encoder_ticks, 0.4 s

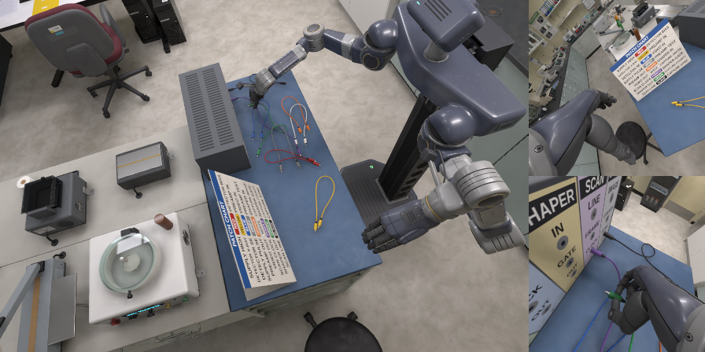R joints 55 78 -90 79 50 -87 122, 567 -391 897, 25 20 -95, 0 -98 -20, 1, tips 19 35 106, 19 56 108, 6 46 63, -10 44 55, -22 42 50. L joints 81 98 -30 86 90 -113 9, 376 432 1261, 0 0 -100, -100 0 0, 96, tips 15 12 123, 21 -106 124, 4 -106 125, -13 -107 122, -28 -104 102. Torso joints 566. Base. Camera 643 580 1994, -2 -47 -88, -96 27 -12
2670,2936,1020,2942,2615,1056,3433,1,19,35,106,19,56,108,6,46,63,-10,44,55,-22,42,50,2970,3165,1704,3030,3069,759,2146,96,15,12,123,21,-106,124,4,-106,125,-13,-107,122,-28,-104,102,566,0,0,2048

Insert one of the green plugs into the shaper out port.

2573,2949,1046,2774,2645,1057,3350,0,19,42,102,21,49,103,6,45,62,-10,44,55,-21,42,51,2971,3165,1705,3031,3070,759,2146,96,15,12,123,21,-106,124,4,-106,125,-13,-107,122,-28,-104,102,566,0,0,2048
